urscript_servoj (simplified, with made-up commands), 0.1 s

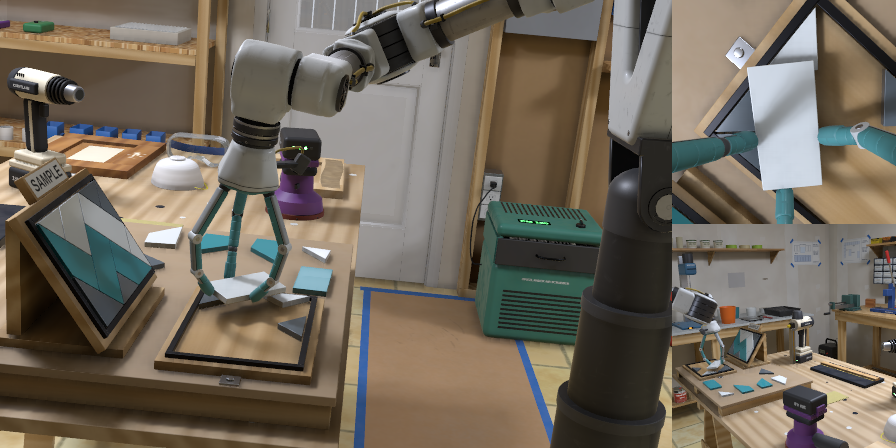R joints 60 27 -85 106 55 -92 -19, 531 -46 95, 10 -9 -99, -11 99 -10, 53, tips 0 -31 199, 33 19 199, -26 16 199. Torso joints 487. Base. Camera 450 1139 534, -4 -96 -28, -100 2 9
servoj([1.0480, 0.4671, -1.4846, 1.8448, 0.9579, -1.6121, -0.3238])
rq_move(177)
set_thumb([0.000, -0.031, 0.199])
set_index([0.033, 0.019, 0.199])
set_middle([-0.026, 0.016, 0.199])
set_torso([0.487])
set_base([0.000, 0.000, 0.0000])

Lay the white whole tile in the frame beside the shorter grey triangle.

servoj([1.0369, 0.4494, -1.4861, 1.8367, 0.9308, -1.6120, -0.2721])
rq_move(199)
set_thumb([0.000, -0.023, 0.197])
set_index([0.019, 0.010, 0.196])
set_middle([-0.016, 0.012, 0.197])
set_base([0.000, 0.000, 0.0003])
